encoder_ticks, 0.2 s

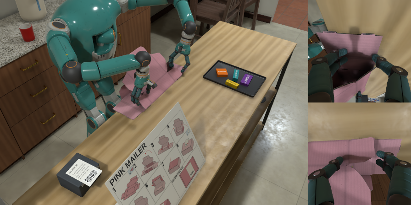R joints 94 54 -66 93 -88 92 -31, 510 -146 51, -7 3 -100, 0 -100 -3, 80, tips 0 -49 146, 12 48 147, -12 48 147. L joints 91 72 -77 97 -70 67 39, 499 202 22, -6 -35 -94, 100 -2 -6, 58, tips 0 38 145, 12 -37 146, -12 -37 147. Torso joints 435. Base. Camera 1178 -984 995, -43 60 -68, 81 58 0
3118,2665,1295,3107,1047,3095,1697,80,0,-49,146,12,48,147,-12,48,147,3085,2872,1171,3156,1249,2808,2497,58,0,38,145,12,-37,146,-12,-37,147,435,0,0,2048

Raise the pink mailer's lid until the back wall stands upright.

3142,2633,1286,3038,1055,3129,1666,78,0,-47,146,12,48,147,-12,48,147,3077,2866,1166,3149,1245,2801,2493,55,0,38,146,12,-29,147,-12,-37,147,434,0,0,2048
